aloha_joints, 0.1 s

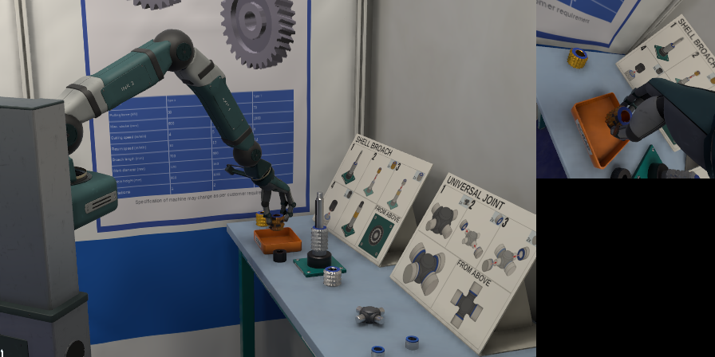R joints 26 58 90 -5 -1, 640 -268 84, -1 -1 -100, 91 -42 0, 37, tips 15 20 125, 21 72 125, 3 72 125. Torso joints 741. Camera -1213 -1043 746, 89 38 -26, 39 -92 -1
[0.456, 1.006, 1.578, -0.084, -0.026, 0.39, 0.015, 0.020, 0.125, 0.021, 0.072, 0.125, 0.003, 0.072, 0.125, 0.741]

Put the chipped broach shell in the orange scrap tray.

[0.454, 1.013, 1.577, -0.091, -0.024, 0.23, 0.017, 0.042, 0.120, 0.021, 0.059, 0.122, 0.004, 0.066, 0.123, 0.741]
